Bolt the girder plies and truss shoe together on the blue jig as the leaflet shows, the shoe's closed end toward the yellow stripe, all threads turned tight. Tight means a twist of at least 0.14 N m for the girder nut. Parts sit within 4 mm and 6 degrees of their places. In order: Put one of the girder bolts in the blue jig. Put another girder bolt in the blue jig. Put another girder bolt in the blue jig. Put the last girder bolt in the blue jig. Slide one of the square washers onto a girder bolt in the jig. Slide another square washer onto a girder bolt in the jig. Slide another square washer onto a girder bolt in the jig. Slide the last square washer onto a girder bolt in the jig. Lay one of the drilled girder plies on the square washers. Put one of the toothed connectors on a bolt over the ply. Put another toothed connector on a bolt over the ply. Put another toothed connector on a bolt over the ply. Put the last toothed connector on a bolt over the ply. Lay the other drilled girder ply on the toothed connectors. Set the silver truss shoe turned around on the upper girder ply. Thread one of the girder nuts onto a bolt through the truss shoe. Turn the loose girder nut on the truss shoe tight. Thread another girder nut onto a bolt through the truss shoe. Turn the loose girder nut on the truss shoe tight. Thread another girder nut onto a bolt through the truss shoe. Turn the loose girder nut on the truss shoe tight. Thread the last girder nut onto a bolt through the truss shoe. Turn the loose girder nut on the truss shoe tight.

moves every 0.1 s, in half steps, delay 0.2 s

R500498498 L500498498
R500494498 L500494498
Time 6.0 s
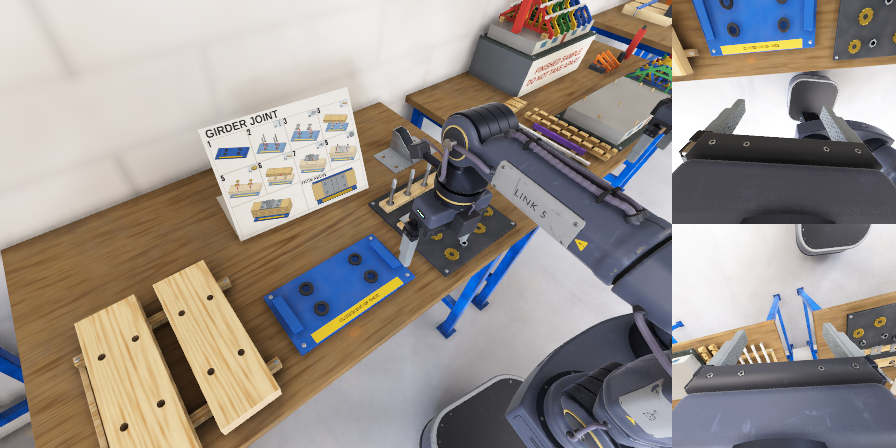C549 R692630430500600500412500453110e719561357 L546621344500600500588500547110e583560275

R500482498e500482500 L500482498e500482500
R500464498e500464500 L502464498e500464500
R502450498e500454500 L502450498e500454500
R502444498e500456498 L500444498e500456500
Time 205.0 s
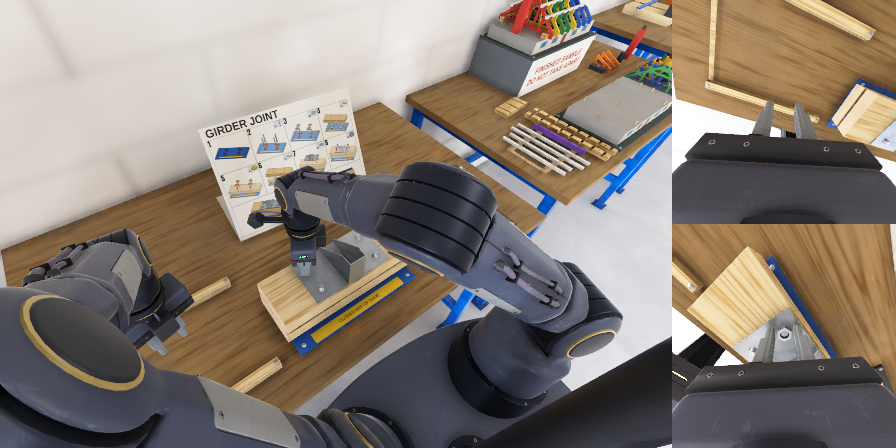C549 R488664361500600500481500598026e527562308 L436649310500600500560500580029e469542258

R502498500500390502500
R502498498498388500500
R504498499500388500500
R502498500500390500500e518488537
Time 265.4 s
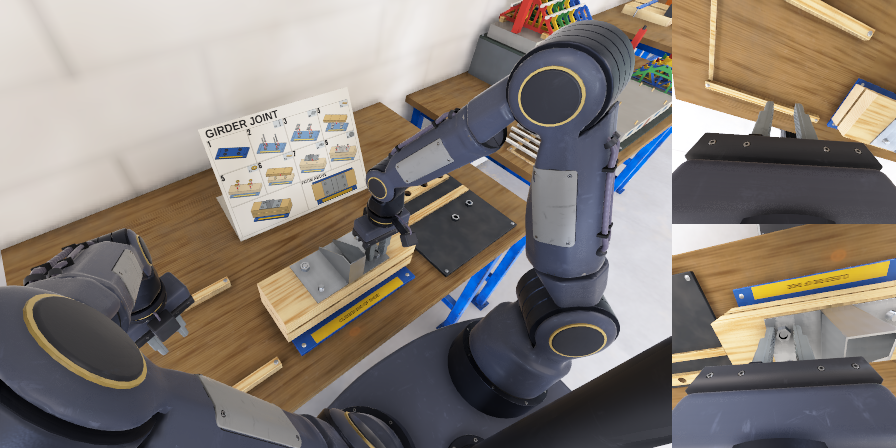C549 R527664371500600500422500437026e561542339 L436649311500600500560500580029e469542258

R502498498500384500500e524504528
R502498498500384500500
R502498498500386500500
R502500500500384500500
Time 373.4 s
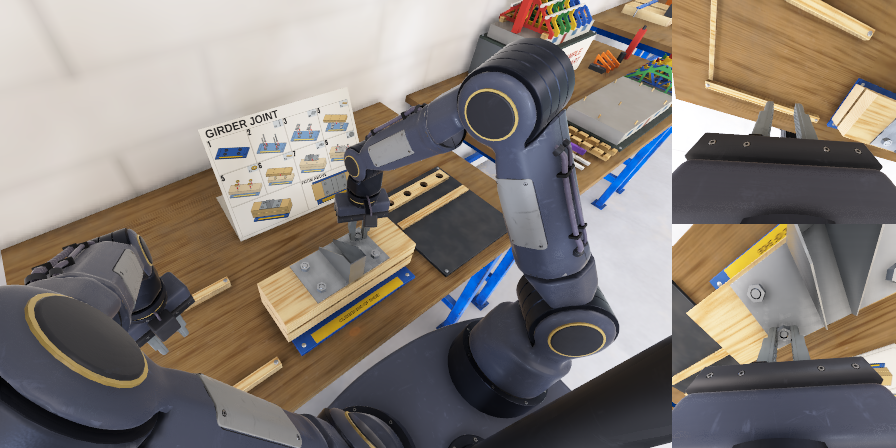C549 R517664384500600500401500489018e550548342 L436649311500600500560500580029e469542258

R502498498500614502500
R502498498500612500500
R500498498500590500500
R500498498500548500500
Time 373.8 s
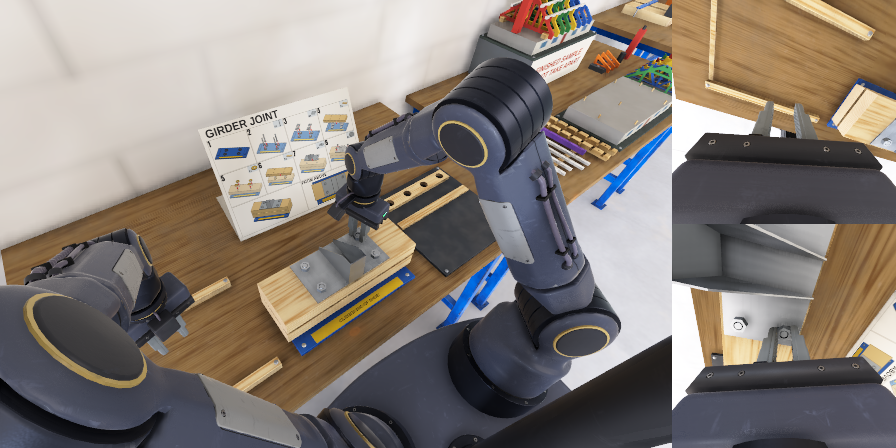C549 R517664384500600500424500565018e543550334 L436649311500600500560500580029e469542258

hold
hold
R502498498500498502510
R502498498500498502508
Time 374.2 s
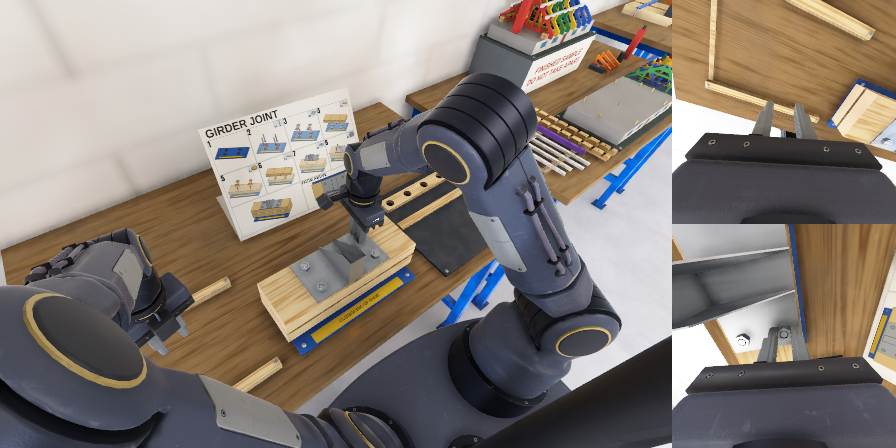C549 R517664384501600500448500585018e538552330 L436649311500600500560500580029e469542258

hold
hold
R502498498500492500500
R504500501500454500500
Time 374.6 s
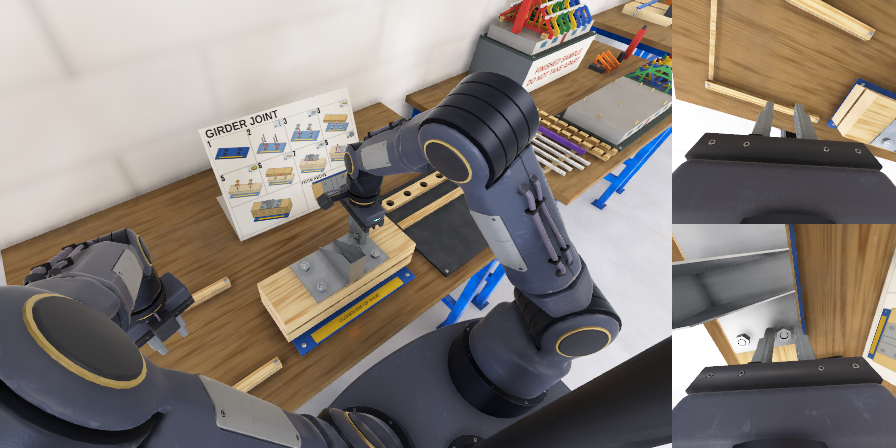C549 R517664384500600500448500585027e539552330 L436649311500600500560500580029e469542258

R504500501500414500500e524490528
R504500501500394500500
R502498498500388500500
R502498498500388500500
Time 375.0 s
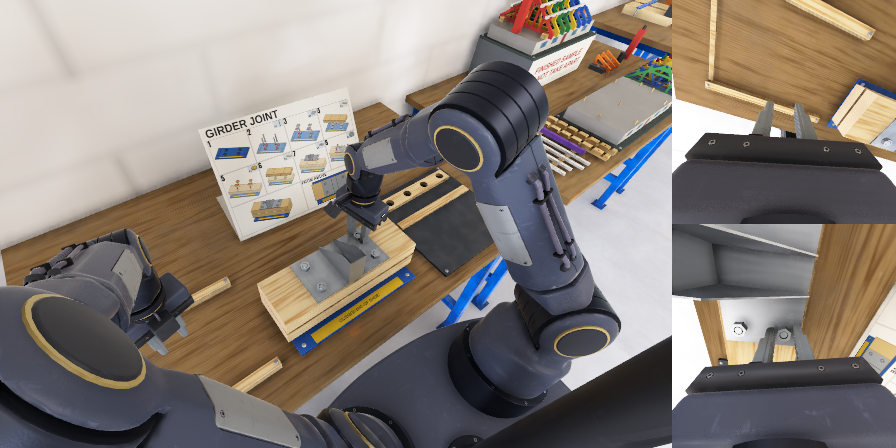C549 R517664384500600500418500557026e542551333 L436649311500600500560500580029e469542258

R502498500500388500500
R504498501500390500500
R502498498500390500500
R502500498500392500500
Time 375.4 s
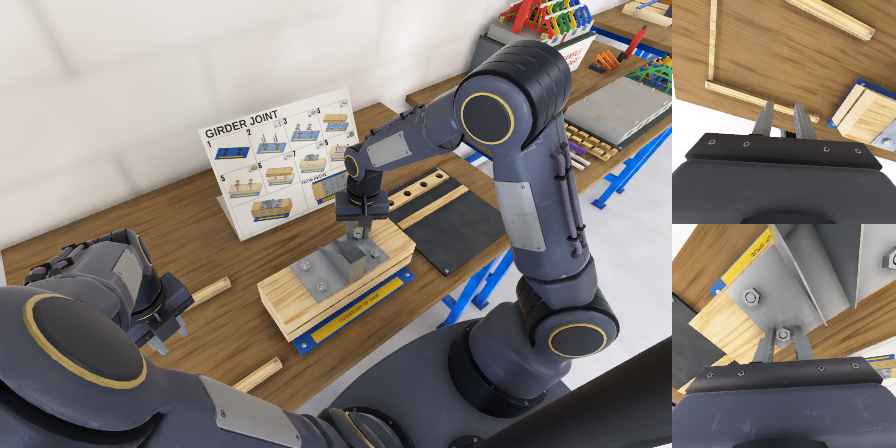C549 R517664384500600500402500480026e549548341 L436649311500600500560500580029e469542258

R502500498500388500500e526500530
R502498500500390500500
R502498498500390500500
R502498500500390500500
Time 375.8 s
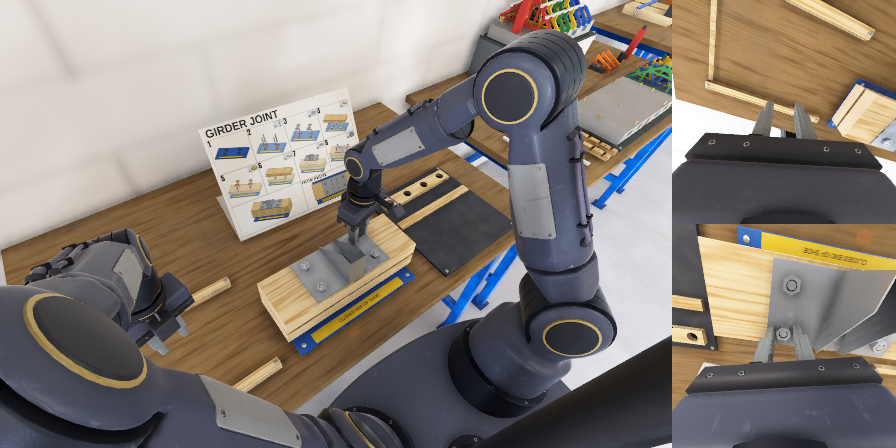C549 R517664384500600500447500415026e556547348 L436649311500600500560500580029e469542258

R502498498500388500500
R502500498500392500500
R502500498500392500500
R502498500500388500500
